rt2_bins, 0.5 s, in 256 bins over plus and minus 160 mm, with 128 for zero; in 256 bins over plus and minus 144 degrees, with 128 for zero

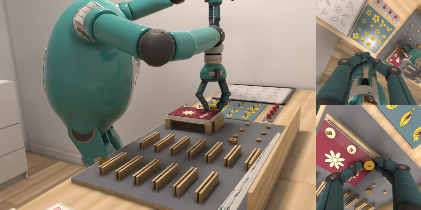R 411 -261 83, 0 -1 -100, 98 20 -1, 28, tips 0 -23 145, 12 22 146, -12 22 147. L 468 -18 336, 0 0 -100, -1 -100 0, 0, tips 0 5 144, 12 -4 147, -12 -4 147. Base. Camera 209 -1292 375, 1 97 -26, 100 -2 -5

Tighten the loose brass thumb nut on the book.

0 128 124 129 128 128 131 201 128 128 128 128 124 128 128 128 128 128 128 128 128 128 128 255 128 128 128 128 128 128 128 128 128 128 128 128
